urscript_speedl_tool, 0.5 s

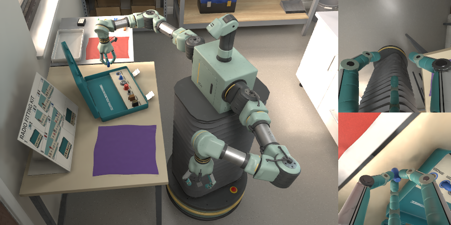R -358 1202 1541, 0 100 0, 43 0 -90, 11, tips 0 -10 146, 16 9 146, -12 6 146. L 134 1085 650, 0 100 0, -94 0 -35, 64, tips 0 40 147, 34 -20 147, -34 -20 147. Base. Camera 1259, 1 73 68, 100 -2 0

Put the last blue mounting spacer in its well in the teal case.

speedl(in_tool([0.015, 0.044, -0.068, 0.08, -0.06, -1.02]), a=5) # right
rq_move(255) # right
set_thumb([0.000, 0.000, 0.000]) # right
set_index([0.000, 0.000, 0.000]) # right
set_middle([0.000, 0.000, 0.000]) # right
speedl(in_tool([0.000, 0.000, 0.000, 0.00, 0.00, 0.00]), a=5) # left
rq_move(140) # left
set_thumb([0.000, 0.000, 0.000]) # left
set_index([0.000, 0.000, 0.000]) # left
set_middle([0.000, 0.000, 0.000]) # left
set_base([0.000, 0.000, 0.000])
